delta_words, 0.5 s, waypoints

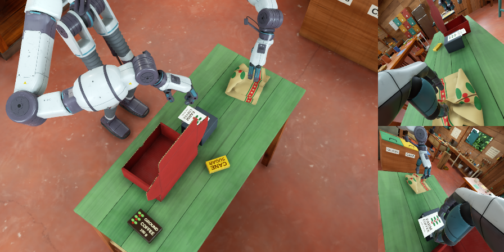R -31 1348 885, 0 100 0, 100 0 4, 39, tips 22 28 154, 30 87 155, 6 87 154. L 302 1489 1125, 0 100 -1, 23 1 97, 41, tips 21 -27 154, 30 -89 155, 6 -89 154. Base. Camera 1565, 0 87 49, 100 0 0

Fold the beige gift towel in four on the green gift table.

R right 91 down 39 away 39 cw 8 close 6t500504499i500498500m500499500 L right 10 up 4 away 13 tipnear 1 ccw 31 close 6t501492499i500506500m500502499 B500500500
